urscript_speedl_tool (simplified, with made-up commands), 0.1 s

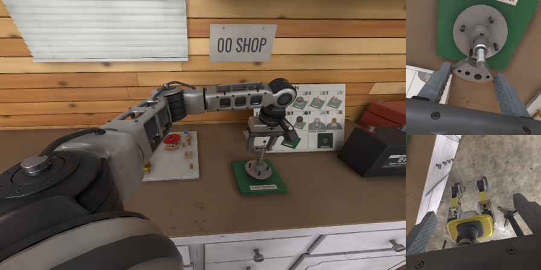R 285 12 15, 0 100 0, 64 0 -77, 110. L 198 329 428, -1 98 18, -100 0 -7, 62. Base. Head 50 33. Camera 446, 0 54 84, 100 0 0

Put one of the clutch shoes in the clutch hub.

right: speedl(in_tool([0.000, 0.000, 0.000, 0.00, 0.00, 0.00]), a=5)
right: rq_move(0)
left: speedl(in_tool([0.011, -0.008, 0.059, 0.00, 0.00, 0.00]), a=5)
left: rq_move(134)
set_base([0.000, 0.000, 0.00])
set_head([0.00, 0.00])
